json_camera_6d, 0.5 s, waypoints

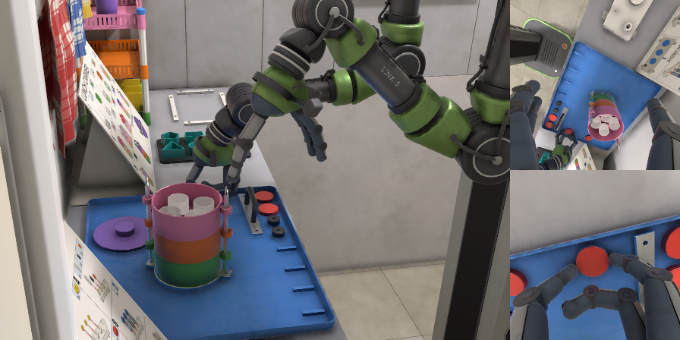R -91 63 1514, 0 89 45, 100 -2 4, 16, tips 0 -31 146, 12 26 147, -12 -22 98. L 34 -12 1035, -2 89 45, -84 23 -49, 126, tips 0 79 143, 12 -78 144, -12 -79 144. Base. Camera 761, 2 -89 -45
{"right": {"position": [-0.091, 0.063, 1.514], "rotation": [-0.050, -0.454, 0.890, 0.999, -0.024, 0.044], "gripper": 0.016, "thumb": [0.000, -0.031, 0.146], "index": [0.012, 0.026, 0.147], "middle": [-0.012, -0.022, 0.098]}, "left": {"position": [0.034, -0.012, 1.035], "rotation": [0.543, 0.388, -0.745, -0.840, 0.231, -0.492], "gripper": 0.126, "thumb": [0.000, 0.079, 0.143], "index": [0.012, -0.078, 0.144], "middle": [-0.012, -0.079, 0.144]}, "base": [0.000, 0.000, 0.000]}

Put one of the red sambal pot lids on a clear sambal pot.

{"right": {"position": [-0.091, 0.051, 1.503], "rotation": [-0.043, -0.449, 0.892, 0.999, -0.029, 0.034], "gripper": 0.014, "thumb": [0.000, -0.030, 0.146], "index": [0.012, 0.022, 0.147], "middle": [-0.012, -0.022, 0.098]}, "left": {"position": [0.034, -0.011, 1.035], "rotation": [0.543, 0.388, -0.745, -0.840, 0.231, -0.492], "gripper": 0.126, "thumb": [0.000, 0.080, 0.143], "index": [0.012, -0.079, 0.144], "middle": [-0.012, -0.079, 0.144]}, "base": [0.000, 0.000, 0.000]}
